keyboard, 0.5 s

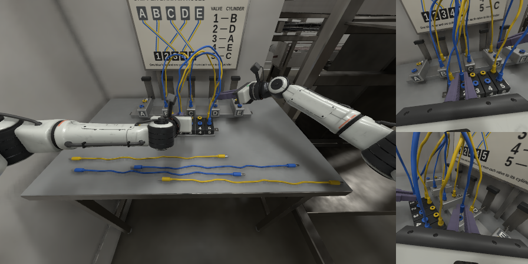R 97 303 578, -69 43 59, 65 0 76, 12. L -79 337 469, 4 42 91, 100 0 -5, 13. Base. Head 0 43. Camera 443, 0 68 73, 100 0 0

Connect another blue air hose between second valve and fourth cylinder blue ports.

R> f11 w2 x5 L> f11 w2 x5
